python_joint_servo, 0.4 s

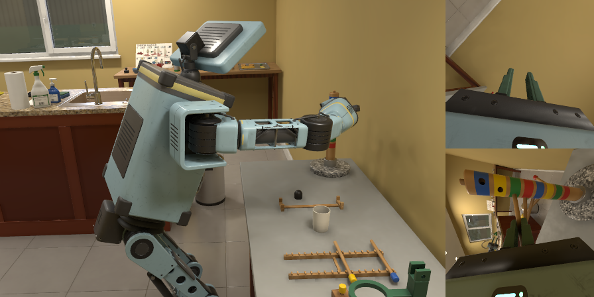R joints 110 18 -86 59 -44 37 12, 695 37 275, 29 88 -37, 23 -44 -87, 9. L joints -3 57 69 79 96 -64 66, 364 782 265, 92 5 -38, 33 38 86, 27. Torso joints 426. Base. Camera -313 -1271 732, 36 87 -34, 92 -39 -3
right.servo_j([1.920, 0.314, -1.503, 1.037, -0.762, 0.641, 0.207])
right.gripper.move(0.009)
left.servo_j([-0.050, 0.987, 1.203, 1.374, 1.681, -1.113, 1.159])
left.gripper.move(0.027)
torso.move(0.426)
base.move(0.000, 0.000, 0.000)

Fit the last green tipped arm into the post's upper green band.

right.servo_j([1.921, 0.309, -1.501, 1.029, -0.761, 0.643, 0.206])
right.gripper.move(0.000)
